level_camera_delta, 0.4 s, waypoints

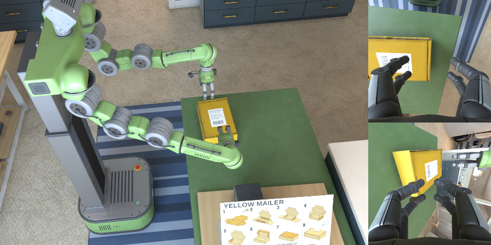R 112 1396 1057, -6 50 86, -4 -87 50, 18, tips 18 -17 146, 18 17 147, -18 17 147, -18 -17 146. L 45 1392 1335, 0 100 0, -14 0 99, 83, tips 18 50 147, 18 -50 147, -18 -48 147, -18 48 147. Base. Camera 2350, -4 78 63, 100 5 0

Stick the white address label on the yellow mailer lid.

done
